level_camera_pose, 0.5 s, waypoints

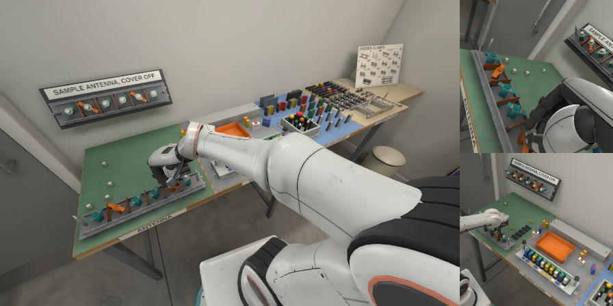R -228 531 374, -9 100 3, -91 -9 41, 2, tips 22 53 176, 33 77 177, 9 77 176, -14 61 80, -31 59 72. Base. Camera 612, 0 71 71, 100 0 0
R443633344491600503409491541002t500500500i500500500m500500500r500500500l500500500 B500500500

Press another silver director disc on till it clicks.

R444631343493600502409493541000t500510497i499497499m500496500l501500501
